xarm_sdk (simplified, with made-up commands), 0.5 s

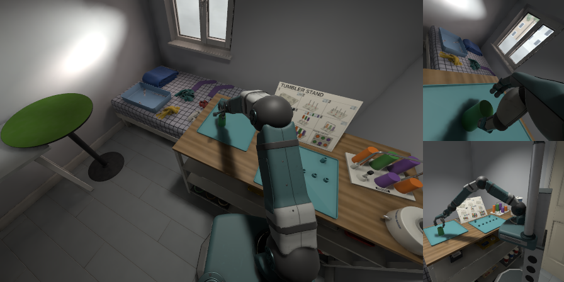R 730 266 107, 18 7 -98, 92 34 19, 60, tips 15 9 124, 24 84 126, 7 85 125. Base. Camera 13 188 765, 60 12 -79, 20 -98 0
arm.set_servo_cartesian([730.2, 266.5, 107.4, 169.2, -0.2, 110.3])
arm.set_gripper_position(533)
arm.move_thumb(15.1, 9.2, 124.4)
arm.move_index(24.0, 84.1, 125.5)
arm.move_middle(6.9, 84.6, 125.2)
base.move(0.0, 0.0, 0.0)

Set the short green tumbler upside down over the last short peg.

arm.set_servo_cartesian([739.5, 261.8, 77.1, 169.2, -0.2, 109.8])
arm.set_gripper_position(535)
arm.move_thumb(15.2, 8.6, 124.5)
arm.move_index(23.9, 84.6, 125.5)
base.move(0.1, 0.0, 0.0)
